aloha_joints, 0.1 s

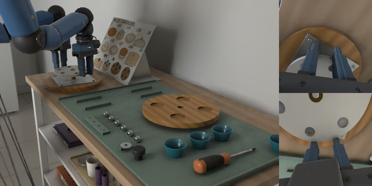R joints -36 15 87 0 -103 -73, 439 49 68, -1 -1 -100, 94 33 -1, 31. L joints 0 -7 114 0 -106 -70, 386 215 68, 0 0 -100, 94 33 0, 30. Torso joints 818. Base. Camera -38 -1135 429, 50 80 -34, 85 -53 0
[-0.005, -0.127, 1.982, -0.005, -1.857, -1.228, 0.32, -0.637, 0.261, 1.521, -0.003, -1.793, -1.268, 0.33, 0.818, 0.000, 0.000, 0.000]

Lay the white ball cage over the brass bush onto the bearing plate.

[-0.007, -0.129, 1.976, 0.019, -1.844, -1.231, 0.31, -0.640, 0.261, 1.517, 0.015, -1.768, -1.254, 0.32, 0.818, 0.000, 0.000, 0.000]
